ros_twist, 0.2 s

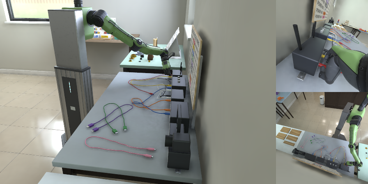R 316 -670 32, 1 -32 -95, -98 -20 6, 0, tips 16 37 105, 18 57 108, 7 45 63, -10 43 55. Base. Camera -1397 -1100 663, 84 36 -41, 39 -92 0

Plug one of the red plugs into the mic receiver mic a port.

twist: {linear: {x: -0.004, y: 0.020, z: -0.005}, angular: {x: -0.03, y: 0.05, z: 0.02}}
gripper: {position: 0.000}
thumb: {thumb_x: -0.018, thumb_y: -0.058, thumb_z: 0.038}
index: {index_x: -0.015, index_y: 0.061, index_z: 0.047}
middle: {middle_x: 0.000, middle_y: 0.000, middle_z: 0.000}
ring: {ring_x: 0.000, ring_y: 0.000, ring_z: 0.000}
cmd_vel: {linear: {x: 0.000, y: 0.000}, angular: {z: 0.00}}
